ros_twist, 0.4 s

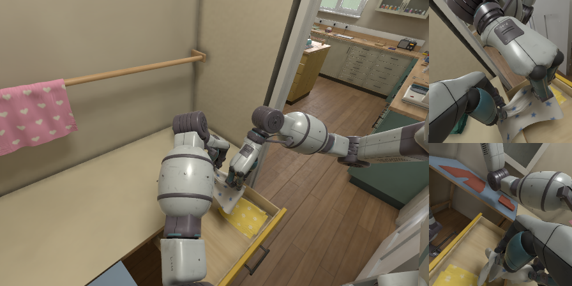R 443 -70 954, 0 0 -100, 5 100 0, 0, tips 19 43 153, 30 62 155, 7 62 154. L 562 -74 954, 0 0 -100, 5 100 0, 0, tips 23 -47 154, 30 -66 155, 6 -60 154. Base. Camera 226 414 1526, 46 -64 -61, -75 -65 12

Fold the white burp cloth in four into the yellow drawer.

right_twist: {linear: {x: -0.093, y: -0.031, z: -0.042}, angular: {x: 0.00, y: 0.00, z: 0.00}}
right_gripper: {position: 0.000}
right_thumb: {thumb_x: 0.001, thumb_y: 0.003, thumb_z: -0.001}
right_index: {index_x: 0.000, index_y: 0.000, index_z: 0.000}
right_middle: {middle_x: 0.000, middle_y: 0.000, middle_z: 0.000}
left_twist: {linear: {x: -0.094, y: -0.031, z: -0.047}, angular: {x: 0.00, y: 0.00, z: 0.00}}
left_gripper: {position: 0.000}
left_thumb: {thumb_x: 0.000, thumb_y: 0.000, thumb_z: 0.000}
left_index: {index_x: 0.000, index_y: 0.000, index_z: 0.000}
left_middle: {middle_x: 0.000, middle_y: 0.000, middle_z: 0.000}
cmd_vel: {linear: {x: 0.000, y: 0.000}, angular: {z: 0.000}}
